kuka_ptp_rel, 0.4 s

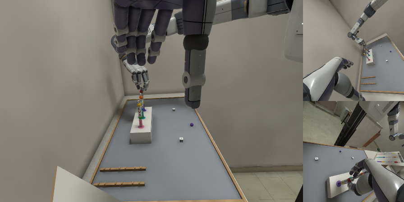R joints 82 41 -98 50 124 -99 -129, 562 -338 189, 0 1 -100, -72 69 1, 20, tips 15 29 124, 24 64 126, 6 65 125, -10 40 66, -22 39 59. L joints 42 49 -24 120 88 -76 -15, 479 151 363, 11 -23 -97, -40 88 -26, 96, tips 15 12 123, 21 -106 124, 4 -106 125, -13 -107 122, -28 -104 102. Torso joints 850. Base. Camera 493 349 408, 3 -92 -39, -100 -1 -7

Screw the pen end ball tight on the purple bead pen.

R: PTP_REL {A1 2.02, A2 -6.30, A3 -4.83, A4 -0.79, A5 -11.25, A6 -8.33, A7 -27.60}
R: GRIP(4.1)
R: SET_thumb({thumb_x 0.1, thumb_y 8.2, thumb_z 0.1})
R: SET_index({index_x -0.9, index_y -11.8, index_z 0.1})
R: SET_middle({middle_x 0.0, middle_y -8.5, middle_z 0.1})
L: PTP_REL {A1 0.04, A2 -0.10, A3 -0.13, A4 0.09, A5 -0.19, A6 0.01, A7 0.15}
